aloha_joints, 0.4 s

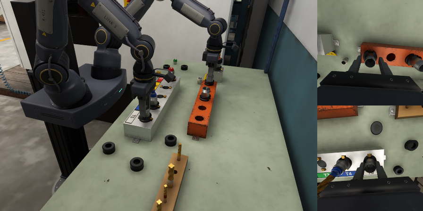R joints -32 26 -28 114 -11 46 13, 402 -176 949, -1 0 -100, 2 -100 0, 33. L joints -9 48 -8 70 -15 65 11, 586 192 949, 0 0 -100, 2 -100 0, 51. Torso joints 528. Base. Camera 648 -771 1369, -26 81 -53, 95 32 1
[-0.160, 0.830, -0.146, 1.224, -0.270, 1.129, 0.199, 0.46, -0.561, 0.452, -0.491, 1.990, -0.191, 0.798, 0.222, 0.30, 0.528, 0.000, 0.000, 0.000]

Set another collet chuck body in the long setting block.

[-0.160, 0.831, -0.146, 1.221, -0.270, 1.132, 0.198, 0.00, -0.560, 0.454, -0.491, 1.990, -0.190, 0.797, 0.222, 0.42, 0.527, 0.000, 0.000, 0.000]
